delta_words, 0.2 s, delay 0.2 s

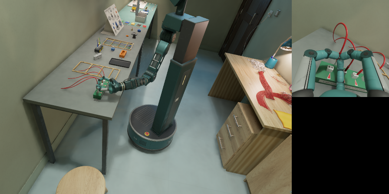R -215 726 972, -98 10 15, 16 8 98, 5, tips 0 -13 136, 7 4 136, -11 6 136. Base. Camera 1620, 10 62 78, 99 -16 0

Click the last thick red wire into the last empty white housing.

R up 9 close 5t500503499i497496496m502501500 B500500500
